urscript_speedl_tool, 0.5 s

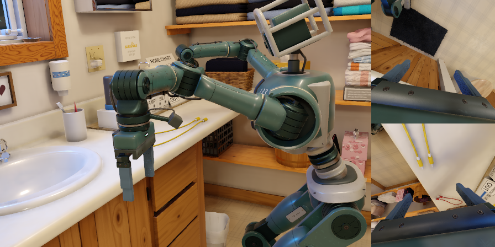R 41 298 1652, 26 87 43, -85 0 52, 110. L -115 320 713, 0 100 0, -25 0 -97, 110. Base. Camera 442, -1 26 96, 100 5 0

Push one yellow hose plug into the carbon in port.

speedl(in_tool([0.048, 0.010, 0.059, -0.01, -0.01, -0.01]), a=5) # right
rq_move(107) # right
speedl(in_tool([0.000, 0.000, 0.000, 0.00, 0.00, 0.00]), a=5) # left
rq_move(0) # left
set_base([0.000, 0.000, 0.000])
